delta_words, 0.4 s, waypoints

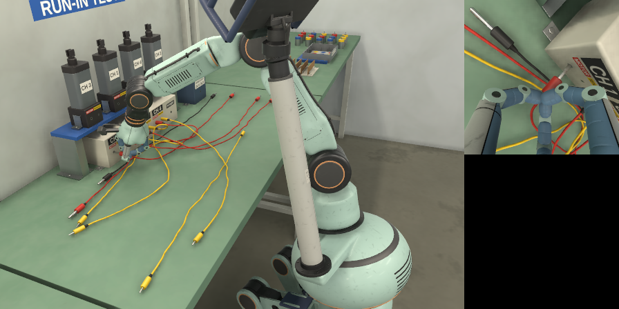R -339 592 1090, -31 92 25, 15 -22 97, 0, tips 0 -6 133, 9 3 127, -4 8 134. Base. Camera 631, -1 48 88, 100 3 0

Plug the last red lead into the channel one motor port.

R left 6 away 3 tipleft 1 close 1t500510492i495499497m513486486 B500500500
